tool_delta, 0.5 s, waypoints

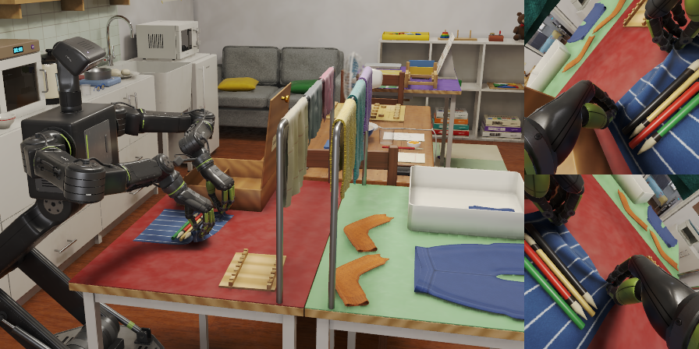R -184 716 1730, -1 100 -1, 100 1 8, 0, tips 15 47 121, 21 58 125, 4 54 124, -12 51 122, -28 53 110. L -137 716 1908, 1 100 1, -87 1 49, 0, tips 15 -50 121, 20 -56 126, 4 -52 124, -13 -50 122, -28 -52 110. Base. Camera 1527, 0 30 95, 100 1 0

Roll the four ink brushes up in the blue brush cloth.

R500500500t503517492i499485494m500495498r500500500l500501500 L501500500500500497500t502497498i501508498m501500499r500499500l500497500 B500500500
